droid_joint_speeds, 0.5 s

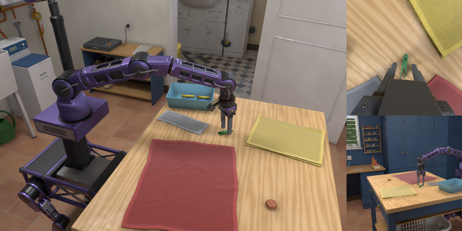R joints -11 66 6 39 -3 70 -29, 711 171 883, 7 8 -99, 67 -74 -1, 42. Torso joints 87. Camera 837 -842 1626, -29 78 -56, 94 35 0

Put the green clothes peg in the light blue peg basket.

[0.00, 0.01, 0.00, 0.03, 0.00, -0.04, 0.00, 0.86, 0.000]
